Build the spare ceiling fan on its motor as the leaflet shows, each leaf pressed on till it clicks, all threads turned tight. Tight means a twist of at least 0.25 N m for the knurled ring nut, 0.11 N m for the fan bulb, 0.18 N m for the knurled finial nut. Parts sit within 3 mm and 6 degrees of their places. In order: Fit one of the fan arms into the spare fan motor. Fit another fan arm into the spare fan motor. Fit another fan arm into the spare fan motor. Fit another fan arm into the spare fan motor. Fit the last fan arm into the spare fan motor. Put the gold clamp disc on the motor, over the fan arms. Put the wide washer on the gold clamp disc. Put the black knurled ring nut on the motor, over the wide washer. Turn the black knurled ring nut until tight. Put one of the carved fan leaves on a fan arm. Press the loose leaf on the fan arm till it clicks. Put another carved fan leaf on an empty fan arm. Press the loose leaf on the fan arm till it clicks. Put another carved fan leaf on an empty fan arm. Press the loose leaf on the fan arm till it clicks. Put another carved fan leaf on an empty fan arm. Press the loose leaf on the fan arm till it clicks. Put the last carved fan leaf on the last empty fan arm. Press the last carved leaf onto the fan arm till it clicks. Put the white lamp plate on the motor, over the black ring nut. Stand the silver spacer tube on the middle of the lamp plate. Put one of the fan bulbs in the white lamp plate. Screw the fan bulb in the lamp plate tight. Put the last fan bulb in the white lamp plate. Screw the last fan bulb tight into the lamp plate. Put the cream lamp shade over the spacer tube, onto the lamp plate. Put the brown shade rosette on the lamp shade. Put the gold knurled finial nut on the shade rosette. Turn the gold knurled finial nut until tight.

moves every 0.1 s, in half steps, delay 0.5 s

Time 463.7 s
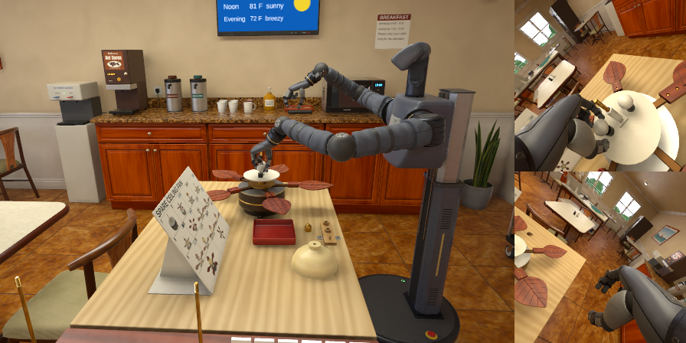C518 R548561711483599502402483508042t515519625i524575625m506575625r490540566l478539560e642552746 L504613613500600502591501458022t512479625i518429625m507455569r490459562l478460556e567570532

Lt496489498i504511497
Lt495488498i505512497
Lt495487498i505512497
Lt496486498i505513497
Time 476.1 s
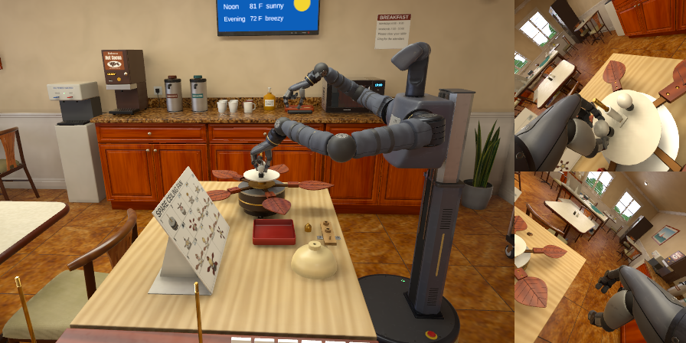C518 R548561711483599502402483508042t515519625i524575625m506575625r490540566l478539560e642552746 L503613613500600502591501458014t510474624i520434625m507455569r490459562l478460556e568571532

Lt496502500i504499500
Lt496503500i504498500
Lt500505500i499496500
Lt508508500i492492500
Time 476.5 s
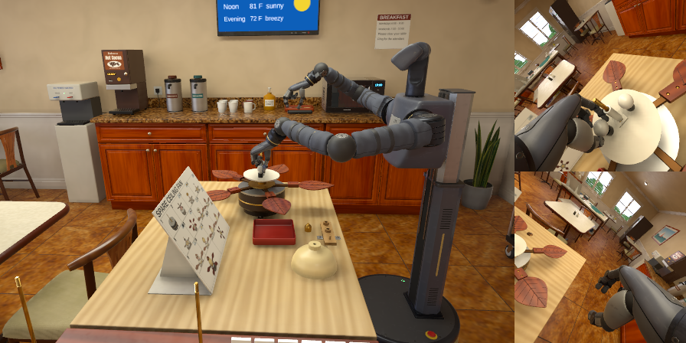C518 R548561711483599502402483508042t515519625i524575625m506575625r490540566l478539560e642552746 L503613613500600502591501458007t501468624i529439625m507455569r490459562l478460556e568571532

Lt515509500i486492500
Lt516507500i485494500
Lt510501499i490500499
Lt505493499i496508499
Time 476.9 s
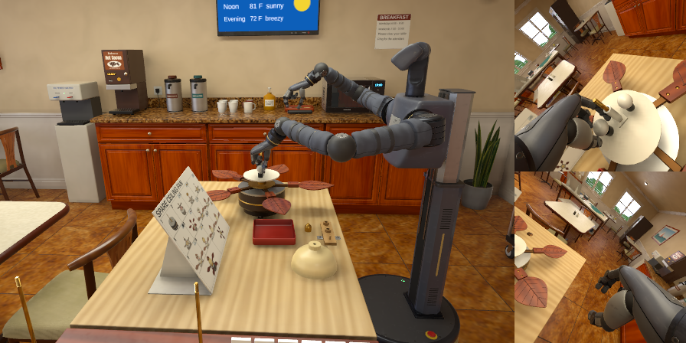C518 R548561711483599502402483508042t515519625i524575625m506575625r490540566l478539560e642552746 L503613613500600502591501458009t496470624i534438626m507455569r490459562l478460556e567570532

Lt502488498i500513498
Lt499488498i502513498
Lt498490498
Lt497490498i503511497
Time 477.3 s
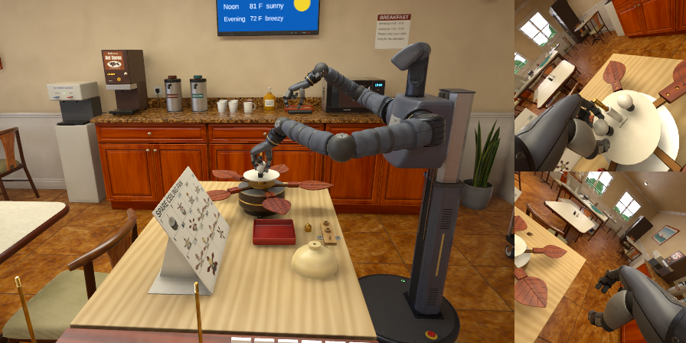C518 R548561711483599502402483508042t515519625i524575625m506575625r490540566l478539560e642552746 L503613613500600502591501458023t513479625i517428626m507455569r490459562l478460556e568570532

Lt496489498i504511497
Lt496488498i505512497
Lt496487498i505512497
Lt496486499i504513497
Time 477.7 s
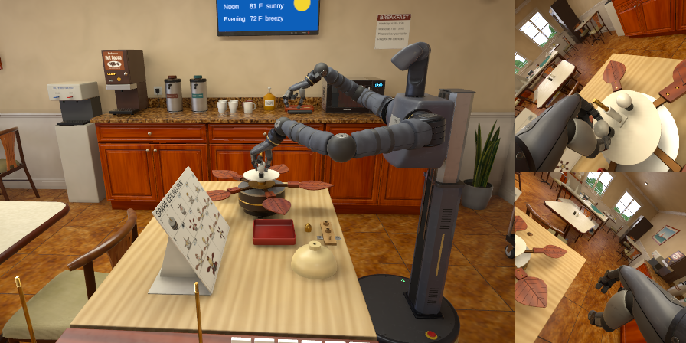C518 R548561711483599502402483508042t515519625i524575625m506575625r490540566l478539560e642552746 L503613613500600502591501458016t514475624i516433626m507455569r490459562l478460556e568571532

Lt497486499i502514497
Lt499486499i500514497
Lt496497500i503504500
Lt496500500i503500500
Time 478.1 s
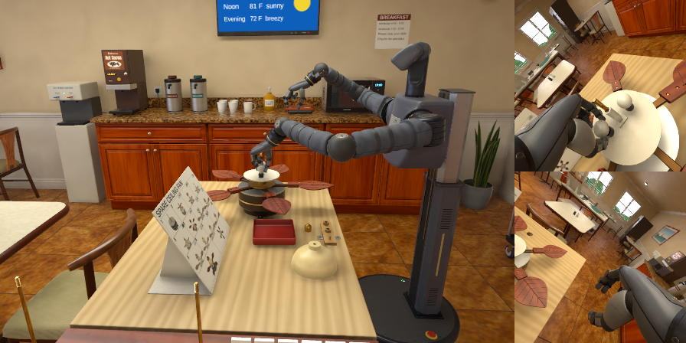C518 R548561711483599502402483508042t515519625i524575625m506575625r490540566l478539560e642552746 L503613613500600502591501458014t508473624i522434626m507455569r490459562l478460556e567571532

Lt496502500i504498500
L500502500t499504500i502497499
Lt505507499i495494499
Lt513509500i488492500
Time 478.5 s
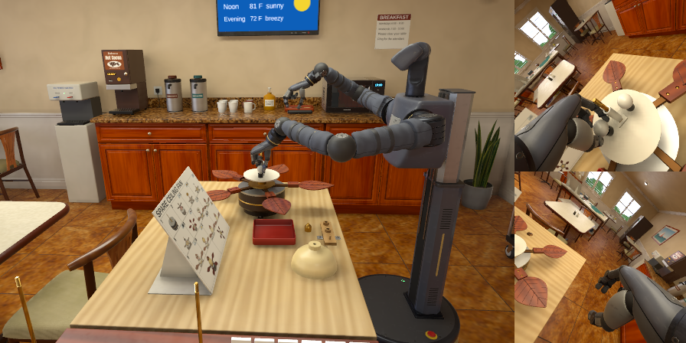C518 R548561711483599502402483508042t515519625i524575625m506575625r490540566l478539560e642552746 L504613613500600502591501458006t500468624i529439626m507455569r490459562l478460556e568571532

Lt516508500i484493500
Lt512503500i488498500
Lt507496499i494504499
Lt503490498i499511498
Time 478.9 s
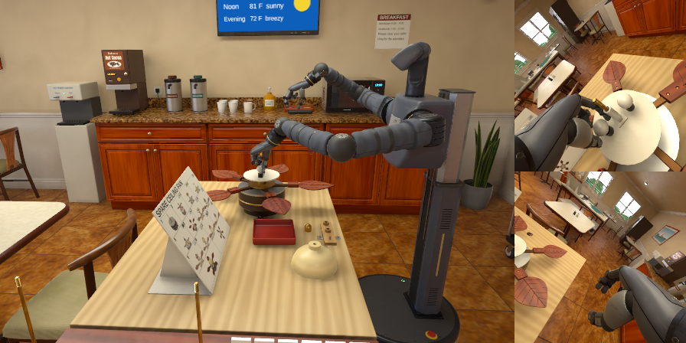C518 R548561711483599502402483508042t515519625i524575625m506575625r490540566l478539560e642552746 L503613613500600502591501458010t496471625i533437625m507455569r490459562l478460556e568571532

Lt502488498i501513498
Lt498490498i502511498
Lt497490498
Lt496490498i504511497
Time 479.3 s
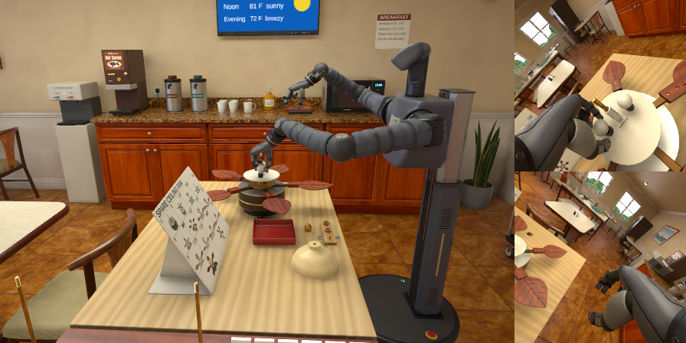C518 R548561711483599502402483508042t515519625i524575625m506575625r490540566l478539560e642552746 L503614613500600502591501458021t513478624i516429625m507455569r490459562l478460556e568571532

Lt496489498i505512497
L501498498t495488498i505512497
Lt496487498i505513497
Lt497486499i503513497
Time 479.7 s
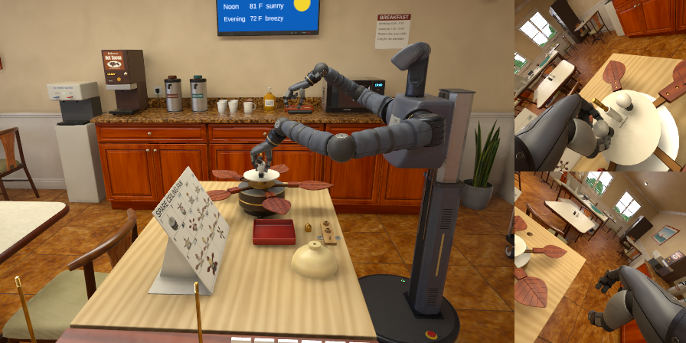C518 R548561711483599502402483508042t515519625i524575625m506575625r490540566l478539560e642552746 L503614613500600502591501458015t514474624i516433625m507455569r490459562l478460556e568571532

Lt498486499i501513497
Li499513497
Lt496499500i503502500
Lt495503500i504499500
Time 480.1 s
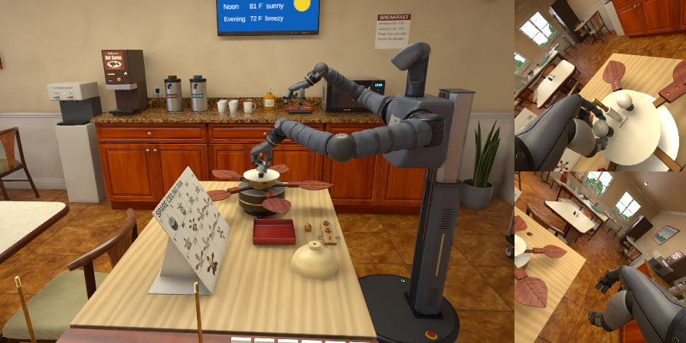C518 R548561711483599502402483508042t515519625i524575625m506575625r490540566l478539560e642552746 L504614613500600502591501458013t507472624i523435625m507455569r490459562l478460556e568571532

Lt496504500i503497500
Lt501506500i498495500
Lt510508500i491492500
Lt516508500i485492500
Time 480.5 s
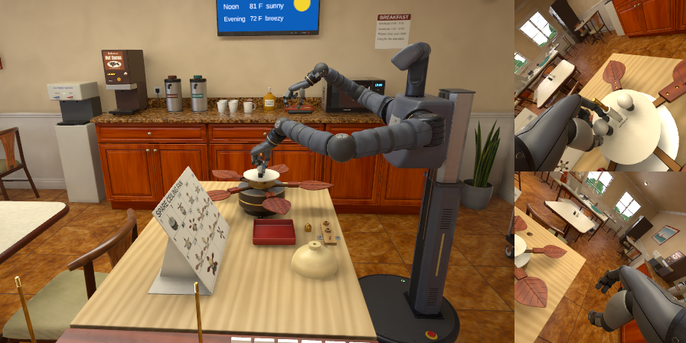C518 R548561711483599502402483508042t515519625i524575625m506575625r490540566l478539560e642552746 L504614613500600502591501458005t500467624i530440625m507455569r490459562l478460556e568571532

L500502500t515506500i486495500
Lt509500499i492502499
Lt504492499i497509499
Lt501488498i500513498
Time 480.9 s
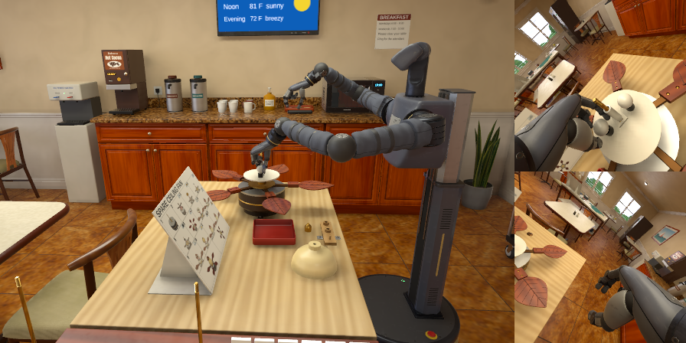C518 R548561711483599502402483508042t515519625i524575625m506575625r490540566l478539560e642552746 L504613613500600502591501458013t498473624i531435626m507455569r490459562l478460556e568571532

Lt498489498i501512497
Li502511497
Lt497490498i503511497
Lt497489498i505511497
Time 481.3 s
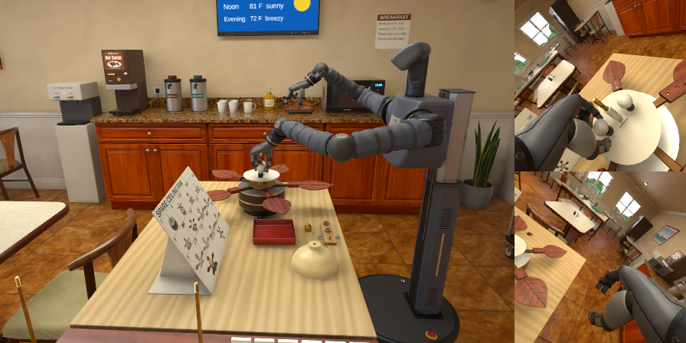C518 R548561711483599502402483508042t515519625i524575625m506575625r490540566l478539560e642552746 L503614613500600502591501458020t514478624i516430625m507455569r490459562l478460556e568571532

Lt496488498i506511497
Lt495487498i505512497
Lt496486498i504513497
Lt497487499i502513497
